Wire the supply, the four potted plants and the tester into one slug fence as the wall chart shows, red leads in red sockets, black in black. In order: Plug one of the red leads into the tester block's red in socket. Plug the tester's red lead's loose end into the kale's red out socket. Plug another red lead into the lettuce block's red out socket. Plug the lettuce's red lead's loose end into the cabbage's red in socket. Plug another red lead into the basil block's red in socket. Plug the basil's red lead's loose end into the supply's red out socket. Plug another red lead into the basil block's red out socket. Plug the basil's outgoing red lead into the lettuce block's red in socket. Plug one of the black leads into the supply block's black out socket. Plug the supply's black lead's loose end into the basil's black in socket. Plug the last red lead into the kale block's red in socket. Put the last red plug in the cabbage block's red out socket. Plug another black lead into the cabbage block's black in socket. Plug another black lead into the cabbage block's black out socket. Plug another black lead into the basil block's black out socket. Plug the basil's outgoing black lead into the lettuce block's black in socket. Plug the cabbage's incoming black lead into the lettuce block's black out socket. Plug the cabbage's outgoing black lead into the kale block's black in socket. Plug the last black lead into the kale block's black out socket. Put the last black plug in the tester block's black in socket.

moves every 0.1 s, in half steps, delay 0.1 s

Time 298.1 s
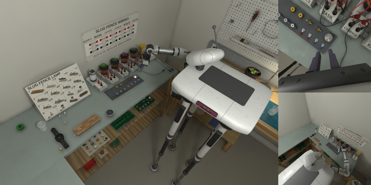C549 R537793580480598498493500600024e638741568

R573506544505472473500
R575506546507472473500
R575508546509472475500
R573508544509472475500
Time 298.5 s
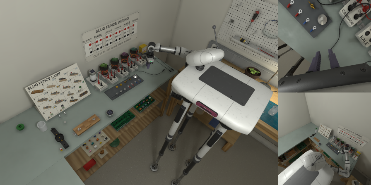C549 R552795589499600499472500596024e640739566

R573506544511472475500
R573506544512472477500
R575508544514472478500
R575510544514472478500
